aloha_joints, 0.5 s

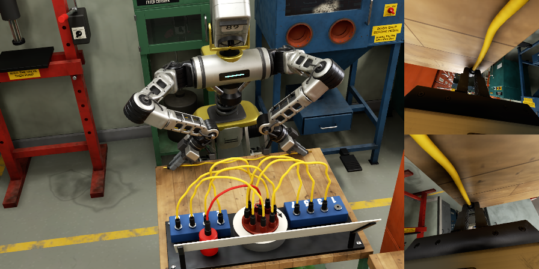R joints 101 33 -132 135 83 -101 16, 255 -281 16, -6 -70 -71, 100 -8 0, 14. L joints 108 13 -135 125 91 -91 10, 298 219 16, 5 71 -70, -100 8 0, 14. Torso joints 411. Base. Camera 1681 -372 1168, -80 12 -58, 19 98 -6
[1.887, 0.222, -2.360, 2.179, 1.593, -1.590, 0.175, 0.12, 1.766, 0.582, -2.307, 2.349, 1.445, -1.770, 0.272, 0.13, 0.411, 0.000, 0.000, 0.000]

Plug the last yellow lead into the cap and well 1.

[1.946, 0.337, -2.310, 2.242, 1.578, -1.569, 0.199, 0.00, 1.845, 0.687, -2.271, 2.410, 1.450, -1.744, 0.278, 0.00, 0.411, 0.000, 0.000, 0.000]
